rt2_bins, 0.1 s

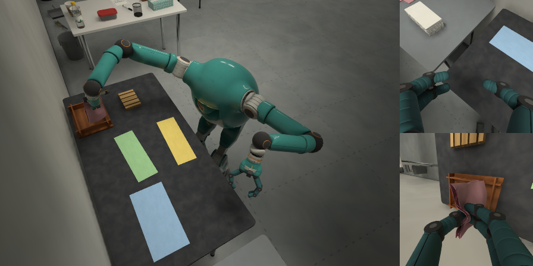R 557 -453 199, -14 -54 -83, 23 80 -56, 0, tips 0 -7 146, 12 4 147, -12 4 148. L 498 422 188, 57 12 -82, 20 -98 0, 56, tips 0 37 134, 12 -36 136, -12 -36 136. Base. Camera 988 523 1136, -52 -35 -78, -60 80 4

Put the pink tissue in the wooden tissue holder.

0 125 106 128 126 128 123 255 128 128 128 128 128 128 128 128 128 128 128 128 128 128 128 143 128 128 128 128 128 128 128 128 128 128 128 128
